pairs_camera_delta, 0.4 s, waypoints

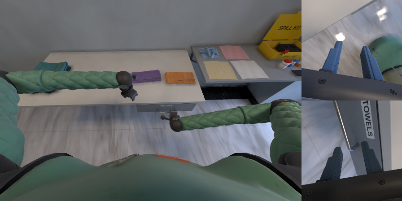R 163 109 884, 0 -20 98, 0 -98 -20, 34. L -135 -21 741, 0 40 92, 76 59 -26, 34. Base. Head 0 56. Camera 1578, 0 -55 -83

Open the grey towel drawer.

R: position x=-20 y=+1 z=+85 | L: position x=+0 y=+0 z=+0 rotation rx=-0.1 ry=+0.0 rz=+0.0 | head pan=+0.1 tilt=+0.0
